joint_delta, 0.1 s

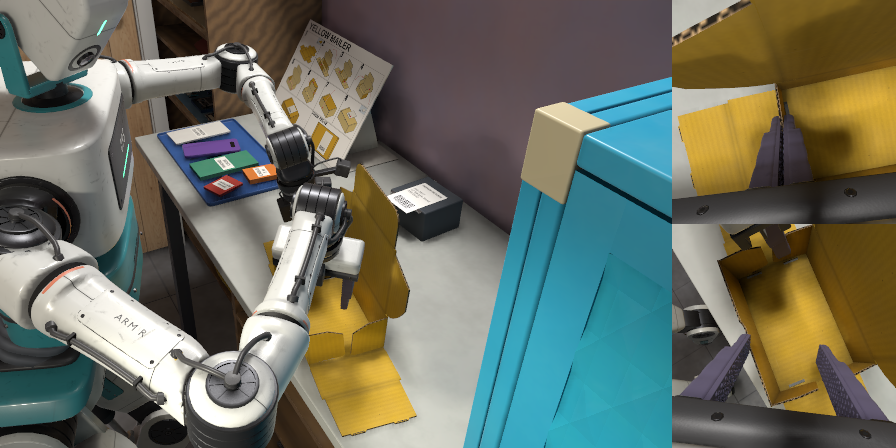R joints 74 45 -74 115 87 -76 0, 424 -79 102, 7 39 -92, 93 -37 -9, 80. L joints 86 28 -96 108 71 -83 86, 458 84 46, 23 2 -97, 6 -100 -1, 2. Torso joints 329. Base. Camera 285 -853 780, 17 81 -56, 98 -19 2

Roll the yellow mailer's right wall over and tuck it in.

R524514501498498451615500 L495494497488509499490498 B500500500
